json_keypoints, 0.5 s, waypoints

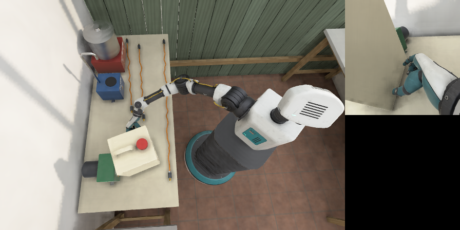R 446 -512 878, 35 75 -57, 91 -42 0, 55, tips 15 -1 124, 15 95 125, 6 43 74, -10 40 66, -21 39 59. Base. Camera 484 -151 2021, -26 -24 -93, -70 71 2
{"arm": {"points": [404.5, -601.5, 946.2, 412.4, -495.9, 878.3, 480.5, -527.7, 878.3], "thumb": [15.1, -1.2, 124.4], "index": [15.2, 94.5, 125.1], "middle": [6.0, 43.5, 74.1], "ring": [-10.0, 40.1, 65.9], "little": [-21.4, 39.4, 59.5]}, "base": [0.0, 0.0, 0.000]}

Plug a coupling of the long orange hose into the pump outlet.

{"arm": {"points": [427.1, -546.4, 946.5, 445.6, -443.4, 879.3, 503.1, -474.3, 879.5], "thumb": [18.5, 0.8, 124.9], "index": [15.3, 94.7, 125.1], "middle": [6.0, 43.7, 73.4], "ring": [-10.1, 40.3, 65.2], "little": [-21.0, 39.6, 59.3]}, "base": [-0.3, -0.7, -0.004]}
